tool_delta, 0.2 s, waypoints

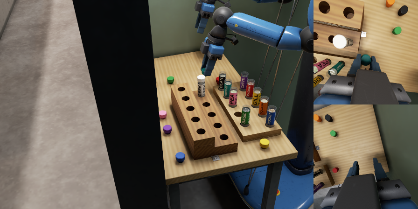R 142 657 1442, -29 96 -2, -8 0 100, 44. L 141 722 1179, -27 96 -5, -19 -1 98, 29. Base. Camera 832, -5 60 80, 100 8 0

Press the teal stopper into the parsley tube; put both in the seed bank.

R500501500 L485465469501500500491 B500500500
